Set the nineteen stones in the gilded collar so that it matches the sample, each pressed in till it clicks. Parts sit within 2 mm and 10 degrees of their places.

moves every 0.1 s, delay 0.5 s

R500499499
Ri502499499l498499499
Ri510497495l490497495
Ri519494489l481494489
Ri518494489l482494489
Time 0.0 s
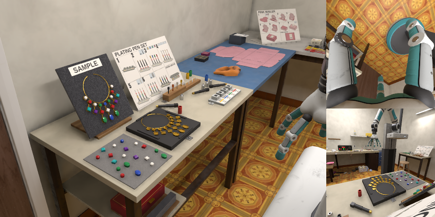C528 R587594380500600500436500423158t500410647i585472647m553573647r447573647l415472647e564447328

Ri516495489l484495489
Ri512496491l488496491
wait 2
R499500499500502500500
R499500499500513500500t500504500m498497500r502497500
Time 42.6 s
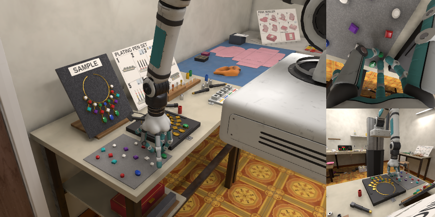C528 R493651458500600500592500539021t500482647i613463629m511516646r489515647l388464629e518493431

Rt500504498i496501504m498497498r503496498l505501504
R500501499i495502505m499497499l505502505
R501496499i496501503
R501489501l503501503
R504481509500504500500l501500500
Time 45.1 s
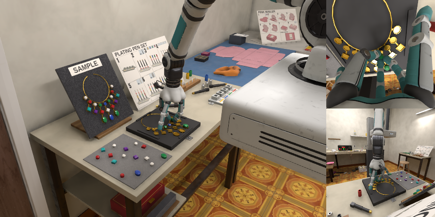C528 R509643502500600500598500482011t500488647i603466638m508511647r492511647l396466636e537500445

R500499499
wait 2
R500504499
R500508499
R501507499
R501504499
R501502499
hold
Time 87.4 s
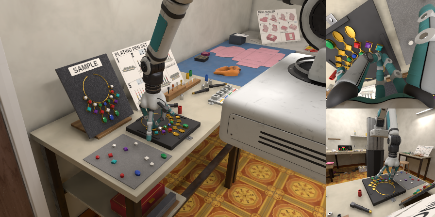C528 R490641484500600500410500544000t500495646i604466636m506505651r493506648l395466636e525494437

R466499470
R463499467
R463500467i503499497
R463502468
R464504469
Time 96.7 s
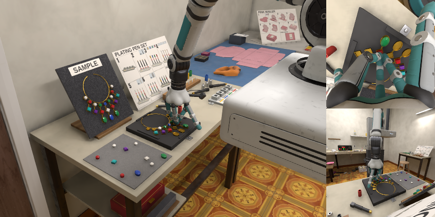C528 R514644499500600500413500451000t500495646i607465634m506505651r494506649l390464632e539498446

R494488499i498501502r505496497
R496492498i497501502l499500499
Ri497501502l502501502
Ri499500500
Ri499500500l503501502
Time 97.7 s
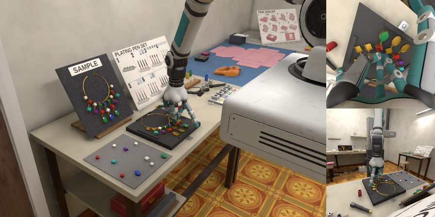C528 R512641498500600500413500451000t500494646i604466637m506505651r493506649l395466636e538495445

R466499476500511501500m508513500r497507498
R461500472500511501500m504506499l496499496
R459499470500511500500l496499496
R458499469500511500500
R457499469500511500500
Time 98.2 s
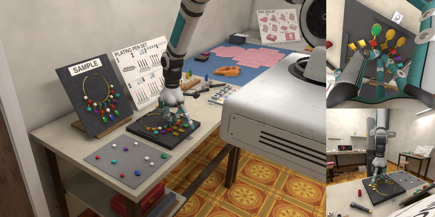C528 R507641494500600500408500461013t500484647i609465632m507509648r490512648l390464632e535495443

R458499470499511500500
R458499470499511501500
R458499470500512501500
R458499470500512501500
R458499470500511501500
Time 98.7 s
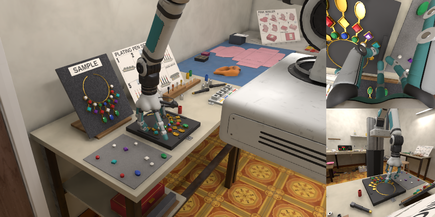C528 R484641479500600501402500481025t500479647i613463629m512517647r488517646l391465633e522494435

R459502470500511500500
R460504471500511500500
R465509475499511501500
R472513480499511501500
R483514487500509501500
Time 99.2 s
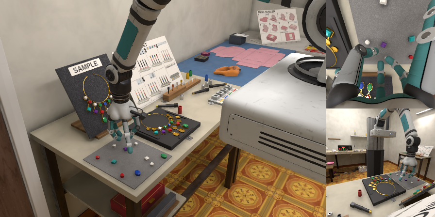C528 R460641463500600500400500503026t500479647i613463629m512517647r488517646l391465633e510497424

R492512494500507501500
R498506498
R500501500
hold
hold
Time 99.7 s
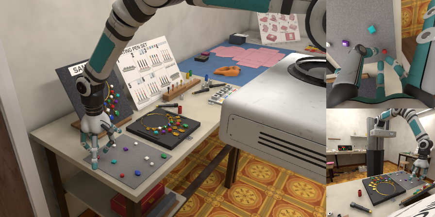C528 R441646449501600500403501524026t500479647i613463629m512517647r488517646l391465633e500507414

hold
hold
R502499501
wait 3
R502504500t500504500m498497500r501498501
R502508500t500506500m497496500r503495501
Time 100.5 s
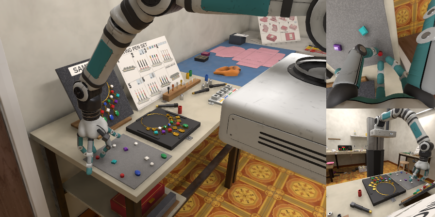C528 R440649448500600500404500528026t500479647i613463629m512517647r488517646l391465633e499511413

R502507500m497495500r502496500
R501503500t500506500m497495500r504495500
R501502500t500502499m499499499r501498499
R502502499t500503498i497501503m498497498r503497498l498499498
Rt500503498i495502504r502497498l499500499
Rt500503499l501500500
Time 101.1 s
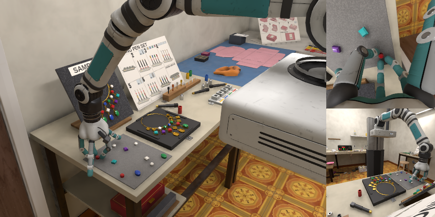C528 R440651449500600500404500528019t500483647i613463629m510514647r489515647l391465633e499513413

Ri496501503
R502500500i496501504
R502495500
R503488501500501500500
R509480507500503500500i501500499m499497499r502498499l496499497
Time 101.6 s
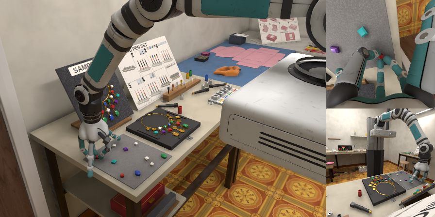C528 R440651449500600500404500528012t500487646i610465632m508512646r492511646l392465634e499514413

R518476514500505500500
R530480523500506500500
R538487530500508500500
R542493534500509500500
R543497534500509500500
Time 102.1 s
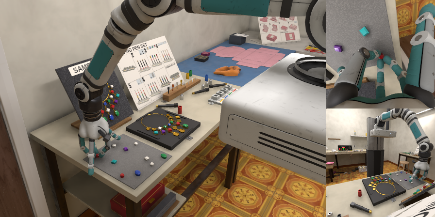C528 R441648449500600500404500530011t500487646i605466636m508512646r492511646l396466637e500511413

R543499534500509500500
R542499534500509499500
R542499534500509499500
R542500533500509500500
R539499530500509500500
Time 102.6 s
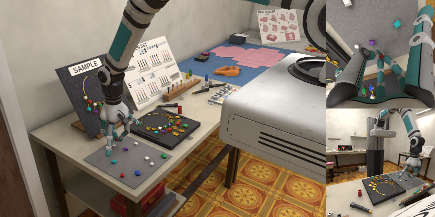C528 R459641464499600500410499543011t500487646i604466637m509512646r493510646l392465634e507499421

R533500526501509500500
R523503518501508500500
R514505510500505499500
R506503505500503499500
R502501501
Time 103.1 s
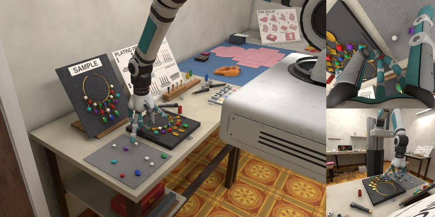C528 R481641482499600499418500558011t500487646i604466637m509512646r493510646l392465634e519497433

hold
hold
hold
hold
R500499499
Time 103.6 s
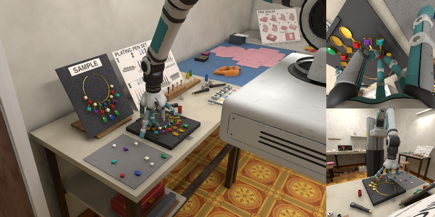C528 R490643490500600500425500566011t500487646i604466637m509512646r493510646l392465634e526499438

hold
R500499499
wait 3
R501503499
R502507500
R502507500
R501504500
R501502500
hold
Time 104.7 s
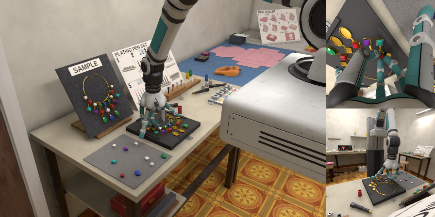C528 R490643489500600500425500566011t500487646i604466637m509512646r493510646l392465634e525499438

hold
hold
R500500499500501500500t500501500i502499499m500499500r500499500
R500499499500503500500t500499500i501500500m500499500r500499500
R501497499m501501500r500501500
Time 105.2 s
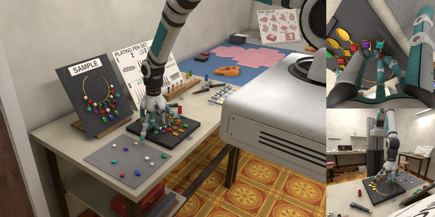C528 R490646489500600500425500566011t500487646i604466637m509512646r493510646l392465634e525502439

R501495499r500501500
R501492499t500499500m501502500r499502500
R501489499
Rt500498500m501502500r499502500
R501497499t500498500i505498496r499502500l497499498
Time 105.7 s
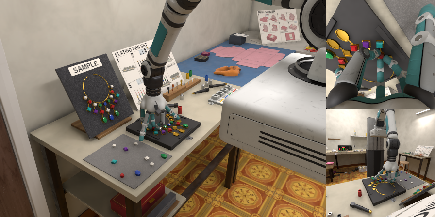C528 R490646489500600500427500568012t500486647i605466636m509512647r492510646l392465634e525502439

Rr499502500l496499497
Ri507497493l496499496
R500499500500501501500t500502500i506498494m499499500r500499501l496499496
R499498500500506501500t500505500m497496500r502497501
R499497501500511500500t500505500r502496500
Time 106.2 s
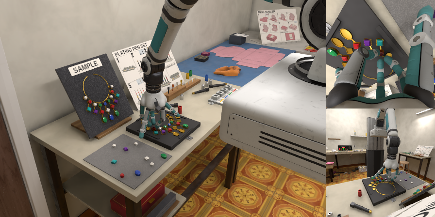C528 R490643489500600500427500568016t500484647i604467637m510514647r491512646l392465634e526499438

R499498501500513500500t500506500m497496500r503495500
R500500501500513500500t500506500m497496500r503495500
R500500501500514500500t500506500m497496500r503496500
R500499501500514500500t500506499m496495499r505494501
R501499500500513500500m495494501r505494501
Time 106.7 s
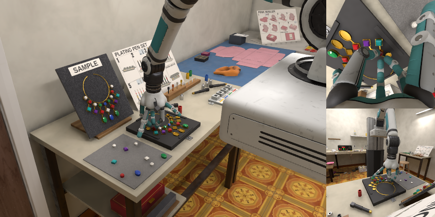C528 R490643489500600500431500572014t500486647i608465633m509513647r491512647l387464629e526499438

R501500500500512500500r505495500
R501503500500508500500t500505498i503499498m496496497r505495496l503501503
R501507499i501499499m496497495l505501504
R501508499t500505498l506502505
R501510499i499500501r505496497l505502504
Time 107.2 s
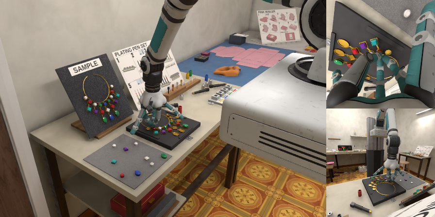C528 R489643490500600500452500588001t500494647i608465633m507508648r494507649l387464629e526499438

R501511500t500502499l504501503
R501509500r505494497
R501502500i499501501l502500502
R502494500
R508490499t500501499r505495496l502501501
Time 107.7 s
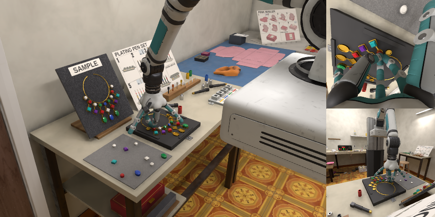C528 R489644490500600500461500592000t500497646i609464632m507508648r494507650l392465633e525501439

R513488499
R511492499i499500500
hold
Ri498500501
Ri497501502
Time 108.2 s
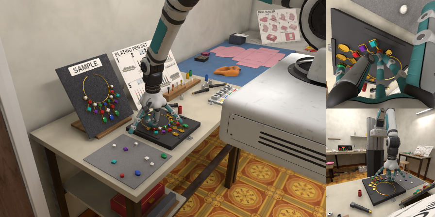C528 R490643490500600499460501592000t500496647i608465634m507507648r494507650l395466636e526501439

R500499498500501500500r505496497
R500499494500503500500t500497499i501500500m498500498r502500498l498499499
R499499488501505500500t500488500i505498496m503507499r497507498l495498497
R496499477501508500500t500483502i508498494m506511500r494511499l494498495
R494498466500510500500t500485501i506498495m506511500r495509498l493498494
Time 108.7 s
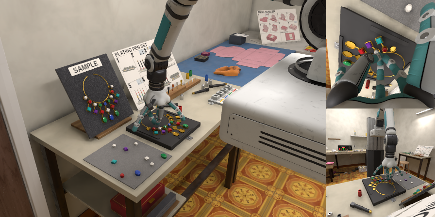C528 R493641490500600500460500592000t500496646i606465635m507507648r494507650l397467636e527497439

R492499456500511500500m504507500r495508499
R491499450500511500500
R491501446499511500500m501501500r498502500
R491504448499511500500r499501500
R492509454500511500500
